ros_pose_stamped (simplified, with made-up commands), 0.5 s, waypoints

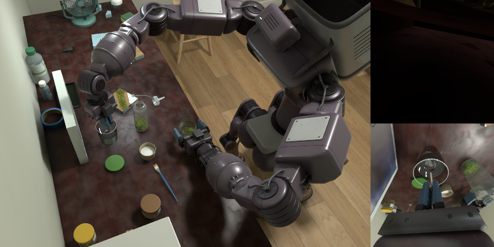R 866 -88 119, -10 17 -98, -87 -49 0, 7. L 582 -3 49, 8 -99 -14, 100 8 1, 94. Camera 927 663 1015, -28 -56 -78, -92 39 5
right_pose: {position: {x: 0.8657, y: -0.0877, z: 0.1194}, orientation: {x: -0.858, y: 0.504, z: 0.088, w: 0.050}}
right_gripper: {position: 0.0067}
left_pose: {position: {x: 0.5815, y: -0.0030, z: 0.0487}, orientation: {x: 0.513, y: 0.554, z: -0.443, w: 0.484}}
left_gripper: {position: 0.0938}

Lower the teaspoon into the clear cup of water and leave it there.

right_pose: {position: {x: 0.8665, y: -0.0894, z: 0.1058}, orientation: {x: -0.858, y: 0.504, z: 0.088, w: 0.050}}
right_gripper: {position: 0.0000}
left_pose: {position: {x: 0.5814, y: -0.0028, z: 0.0495}, orientation: {x: 0.513, y: 0.553, z: -0.443, w: 0.485}}
